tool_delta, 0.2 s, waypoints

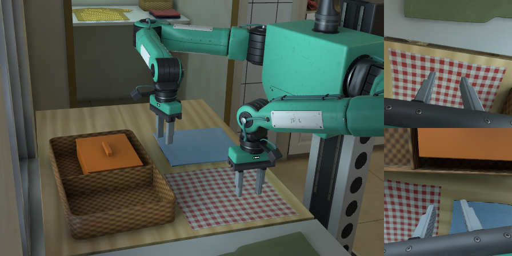R -58 613 1340, -1 100 -1, -55 0 83, 44. L 173 641 1091, 1 100 1, -96 1 -28, 44. Base. Camera 1490, 2 40 92, 100 -4 0

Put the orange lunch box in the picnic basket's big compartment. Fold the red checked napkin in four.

R483490501500500482500 L500500500500500500500 B500500500
